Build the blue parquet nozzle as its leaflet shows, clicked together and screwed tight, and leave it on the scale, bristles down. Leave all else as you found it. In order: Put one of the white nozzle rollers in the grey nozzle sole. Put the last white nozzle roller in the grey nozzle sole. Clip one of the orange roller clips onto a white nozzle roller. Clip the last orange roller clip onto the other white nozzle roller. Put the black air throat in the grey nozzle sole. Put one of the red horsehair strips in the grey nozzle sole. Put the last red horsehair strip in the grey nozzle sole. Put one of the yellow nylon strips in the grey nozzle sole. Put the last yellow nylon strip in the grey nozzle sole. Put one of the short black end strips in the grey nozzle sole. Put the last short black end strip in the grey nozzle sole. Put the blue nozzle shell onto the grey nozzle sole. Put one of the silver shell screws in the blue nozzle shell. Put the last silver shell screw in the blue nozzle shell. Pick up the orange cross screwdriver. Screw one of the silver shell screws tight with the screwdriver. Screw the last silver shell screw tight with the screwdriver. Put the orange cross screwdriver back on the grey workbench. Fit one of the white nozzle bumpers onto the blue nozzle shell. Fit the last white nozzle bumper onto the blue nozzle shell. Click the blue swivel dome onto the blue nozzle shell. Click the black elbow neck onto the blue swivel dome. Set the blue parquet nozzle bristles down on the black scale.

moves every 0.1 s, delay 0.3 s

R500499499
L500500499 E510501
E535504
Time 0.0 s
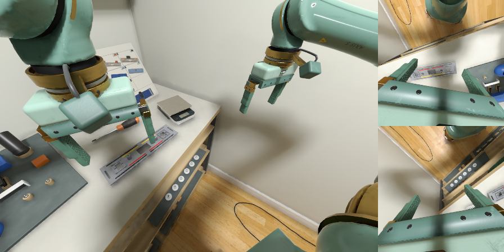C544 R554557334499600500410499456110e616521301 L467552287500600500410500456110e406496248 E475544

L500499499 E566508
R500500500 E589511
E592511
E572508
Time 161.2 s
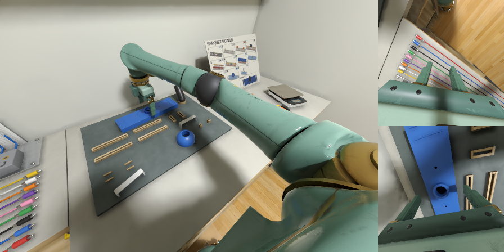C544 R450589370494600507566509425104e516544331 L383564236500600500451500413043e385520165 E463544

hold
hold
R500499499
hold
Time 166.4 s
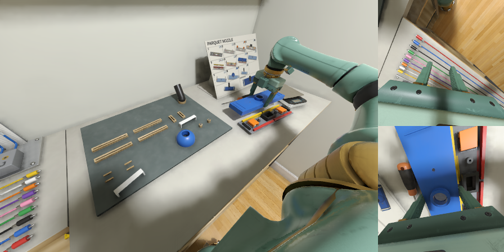C544 R584584381496600507549508413080e614538310 L383564236500600500451500413043e385520165 E463544

R511510475
R506513486500500500500
R503512495
R501510499
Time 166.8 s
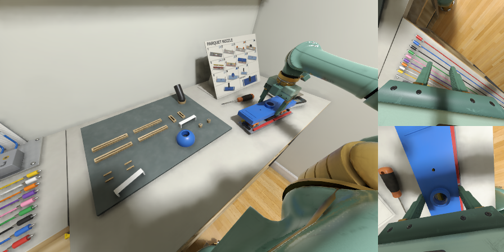C544 R590586369495600509549510413080e622539300 L383564237500600500451500413043e385520165 E463544

R500509499
R500509499
R500508499
R500505500
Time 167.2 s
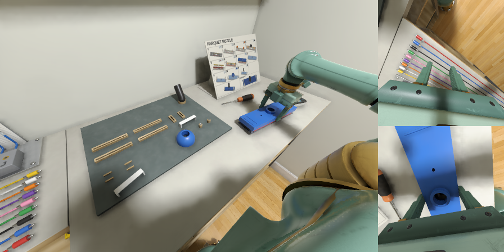C544 R591591367496600509549510413080e623540296 L383564237500600500451500413043e385520165 E463544

hold
hold
hold
hold
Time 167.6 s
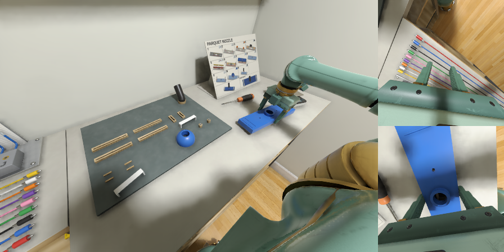C544 R591594367496599509549510413080e624540296 L383564237500600500451500413043e385520165 E463544

R500500500500500500516
hold
hold
hold
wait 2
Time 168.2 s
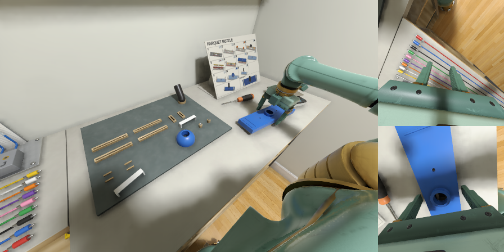C544 R591594367496600509549510413096e624540296 L383564237500600500451500413043e385520165 E463544

R500489500
R498478499
R484474496
R467476494499499499500
R453485492498498499500e490499520
R446493490498497499500
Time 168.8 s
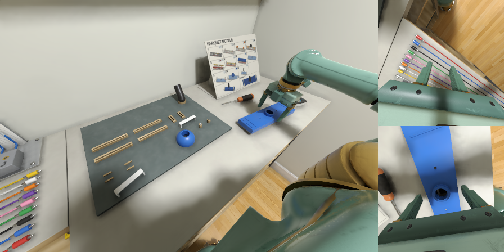C544 R588587366496599509549510413096e623539297 L383564237500600500451500413043e385520165 E463544

R443498489498496499500
R443500488498496499500
R443500489498497499500
R443499489498497500500
